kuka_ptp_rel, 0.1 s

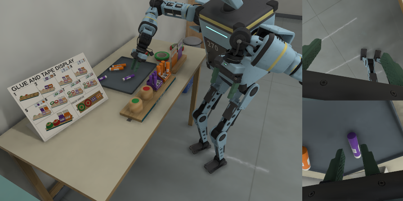R joints 119 64 -120 116 57 -50 56, 515 -319 60, 49 7 -87, -17 99 -1, 30. L joints 125 73 -78 125 99 -102 -134, 395 341 286, 20 1 -98, -12 -99 -3, 110. Torso joints 457. Base. Camera 979 865 833, -34 -69 -64, -89 46 -3

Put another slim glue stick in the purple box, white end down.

R: PTP_REL {A1 -1.14, A2 0.25, A3 0.31, A4 0.17, A5 -3.09, A6 1.17, A7 1.94}
